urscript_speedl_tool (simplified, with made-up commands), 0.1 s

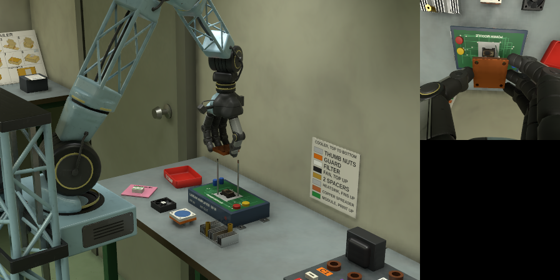R 46 682 1983, 1 100 0, -57 0 82, 54, tips 0 -40 175, 30 37 178, 0 38 178, -30 38 178. Camera 896, 0 32 95, 100 0 0

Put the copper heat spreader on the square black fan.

speedl(in_tool([0.106, 0.100, 0.062, 0.00, 0.00, 0.00]), a=5)
rq_move(189)
set_thumb([0.000, 0.000, 0.000])
set_index([0.000, 0.000, 0.000])
set_middle([0.000, 0.000, 0.000])
set_ring([0.000, 0.000, 0.000])
